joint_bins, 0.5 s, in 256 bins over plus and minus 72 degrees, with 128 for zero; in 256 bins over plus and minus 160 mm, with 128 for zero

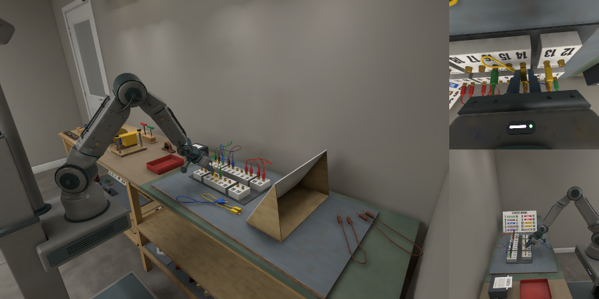R joints 41 34 29 121 16 -11 -37, 614 -134 86, 65 -3 -76, 4 100 -1, 17. Torso joints 488. Base. Camera -138 -966 629, 67 65 -36, 68 -73 -4

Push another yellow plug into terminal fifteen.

129 111 125 128 127 151 128 39 128 128 128 128
